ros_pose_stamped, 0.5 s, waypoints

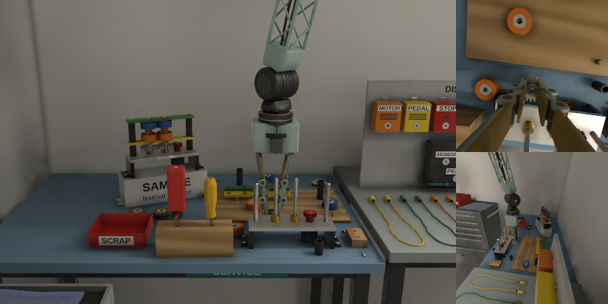R 770 139 43, 1 0 -100, -49 -87 -1, 20. Camera -236 840 563, 84 -47 -29, -49 -87 0
pose: {position: {x: 0.7699, y: 0.1387, z: 0.0433}, orientation: {x: -0.967, y: 0.255, z: -0.005, w: 0.003}}
gripper: {position: 0.0205}

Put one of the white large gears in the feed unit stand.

pose: {position: {x: 0.7474, y: 0.1367, z: 0.1920}, orientation: {x: -0.997, y: 0.074, z: -0.002, w: 0.000}}
gripper: {position: 0.0108}
